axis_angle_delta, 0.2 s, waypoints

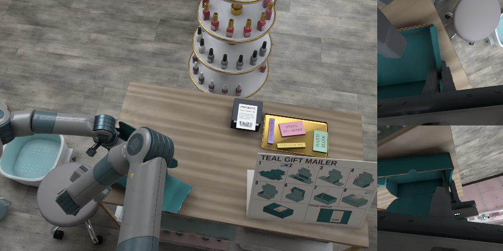R 498 113 121, 70 5 -71, 19 95 25, 0. L 574 148 20, -3 1 -100, 10 100 0, 8. Base. Camera 192 -352 1339, 42 20 -88, 40 -92 -1

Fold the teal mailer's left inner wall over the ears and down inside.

right position: 0.2 3.6 -3.0; rotation: -0.63 -0.64 0.43 10.0; gripper: 0.0
left position: 0.0 0.1 -0.1; rotation: 0.05 0.93 0.35 0.3; gripper: 0.0
base: 0.0 0.0 0.0
